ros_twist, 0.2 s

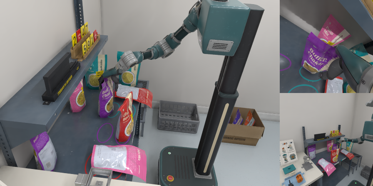R 555 1 172, 4 -1 -100, 99 -16 4, 70, tips 15 4 124, 21 89 125, 4 90 125, -13 90 122, -27 90 109. Base. Camera 317 1054 850, 5 -83 -55, -99 -9 5

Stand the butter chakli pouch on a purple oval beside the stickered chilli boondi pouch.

twist: {linear: {x: 0.000, y: -0.001, z: -0.013}, angular: {x: -0.01, y: 0.02, z: -0.02}}
gripper: {position: 0.070}
thumb: {thumb_x: 0.000, thumb_y: 0.000, thumb_z: 0.000}
index: {index_x: 0.000, index_y: 0.000, index_z: 0.000}
middle: {middle_x: 0.000, middle_y: 0.000, middle_z: 0.000}
ring: {ring_x: 0.000, ring_y: 0.000, ring_z: 0.000}
little: {little_x: 0.000, little_y: 0.000, little_z: 0.000}
cmd_vel: {linear: {x: 0.000, y: 0.000}, angular: {z: 0.00}}
